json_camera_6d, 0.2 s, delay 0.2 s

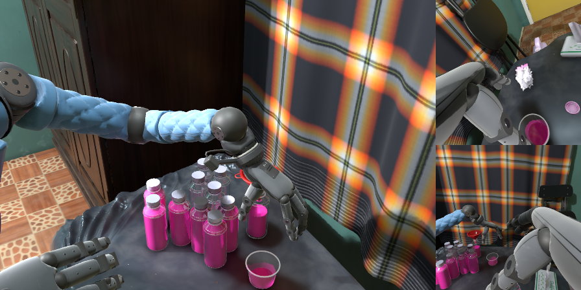R -188 154 510, 9 16 98, 91 -42 -2, 96, tips 17 -13 122, 29 106 123, 6 107 125, -18 107 121. L 106 162 884, -2 89 45, -90 -21 38, 96, tips 17 13 122, 29 -102 125, 6 -107 125, -18 -106 121. Camera 791, 0 -85 -53
{"right": {"position": [-0.188, 0.154, 0.510], "rotation": [-0.409, -0.894, 0.183, 0.908, -0.419, -0.016], "gripper": 0.096, "thumb": [0.017, -0.013, 0.122], "index": [0.029, 0.106, 0.123], "middle": [0.006, 0.107, 0.125], "ring": [-0.018, 0.107, 0.121]}, "left": {"position": [0.106, 0.162, 0.884], "rotation": [-0.431, 0.401, -0.808, -0.902, -0.208, 0.378], "gripper": 0.096, "thumb": [0.017, 0.013, 0.122], "index": [0.029, -0.102, 0.125], "middle": [0.006, -0.107, 0.125], "ring": [-0.018, -0.106, 0.121]}}

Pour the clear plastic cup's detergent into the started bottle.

{"done": true}
